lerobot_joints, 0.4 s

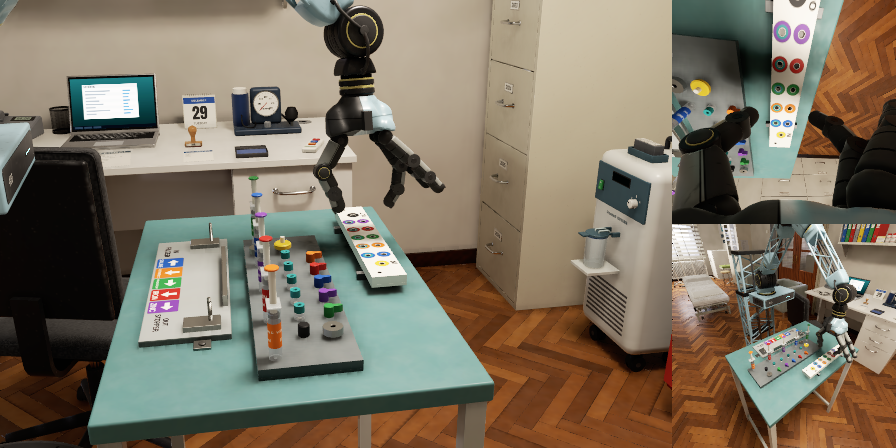R joints 14 37 6 98 -17 43 7, 748 -153 107, 2 -15 -99, 100 -6 3, 68, tips 0 -47 176, 30 125 157, 0 45 178, -30 125 157. Torso joints 520. Camera 395 -1228 466, 25 91 -34, 96 -27 -1
{"j1.pos": 13.9, "j2.pos": 37.5, "j3.pos": 6.1, "j4.pos": 98.3, "j5.pos": -17.5, "j6.pos": 43.0, "j7.pos": 7.2, "grip.pos": 45, "thumb_x.pos": 0.0, "thumb_y.pos": -47.1, "thumb_z.pos": 175.7, "index_x.pos": 30.3, "index_y.pos": 124.5, "index_z.pos": 157.0, "middle_x.pos": 0.0, "middle_y.pos": 44.5, "middle_z.pos": 177.7, "ring_x.pos": -30.3, "ring_y.pos": 124.5, "ring_z.pos": 157.0, "t1.pos": 519.6}

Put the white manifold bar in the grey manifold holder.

{"j1.pos": 11.8, "j2.pos": 39.8, "j3.pos": 4.8, "j4.pos": 97.5, "j5.pos": -17.6, "j6.pos": 41.4, "j7.pos": 10.9, "grip.pos": 44, "thumb_x.pos": 0.0, "thumb_y.pos": -46.7, "thumb_z.pos": 175.7, "index_x.pos": 30.3, "index_y.pos": 124.5, "index_z.pos": 157.2, "middle_x.pos": 0.0, "middle_y.pos": 43.9, "middle_z.pos": 178.0, "ring_x.pos": -30.3, "ring_y.pos": 124.5, "ring_z.pos": 157.2, "t1.pos": 519.7}
